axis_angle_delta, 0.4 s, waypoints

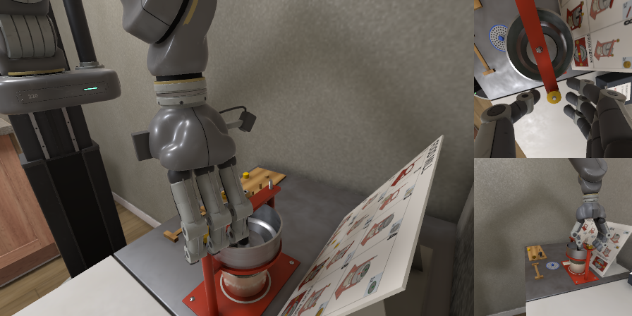R 686 76 191, 7 -1 -100, 98 -18 7, 48, tips 0 -36 176, 30 33 178, 0 35 178, -30 34 178. Base. Camera 943 -73 426, -69 59 -41, 67 74 -5

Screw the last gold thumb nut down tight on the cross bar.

position: -1.2 1.0 2.7; rotation: 0.00 -0.01 1.00 6.2; gripper: 4.7; thumb: 0.0 -0.1 -0.1; index: 0.0 0.0 0.0; middle: 0.0 0.0 0.0; ring: 0.0 -0.1 0.0
base: 0.0 0.0 0.1
